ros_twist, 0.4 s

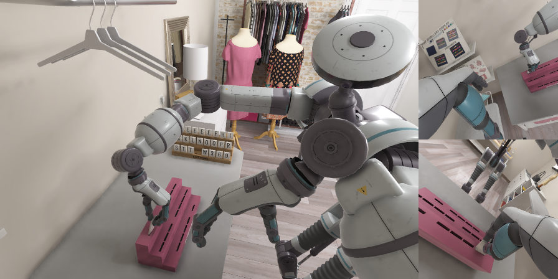R 712 72 183, 16 12 -98, -97 20 -14, 1, tips 21 47 153, 30 68 155, 5 68 154. L 458 380 496, -1 0 -100, -100 1 1, 119, tips 21 14 152, 30 -130 154, 6 -130 154. Base. Camera 529 699 894, -1 -87 -50, -100 -2 5

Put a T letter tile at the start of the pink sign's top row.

right_twist: {linear: {x: 0.025, y: 0.020, z: -0.029}, angular: {x: -0.29, y: 0.20, z: 0.02}}
right_gripper: {position: 0.000}
right_thumb: {thumb_x: 0.000, thumb_y: 0.000, thumb_z: 0.000}
right_index: {index_x: 0.000, index_y: 0.000, index_z: 0.000}
right_middle: {middle_x: 0.000, middle_y: 0.000, middle_z: 0.000}
left_twist: {linear: {x: 0.000, y: 0.000, z: 0.000}, angular: {x: 0.00, y: 0.00, z: 0.00}}
left_gripper: {position: 0.119}
left_thumb: {thumb_x: 0.000, thumb_y: 0.000, thumb_z: 0.000}
left_index: {index_x: 0.000, index_y: 0.000, index_z: 0.000}
left_middle: {middle_x: 0.000, middle_y: 0.000, middle_z: 0.000}
cmd_vel: {linear: {x: 0.000, y: 0.000}, angular: {z: 0.000}}
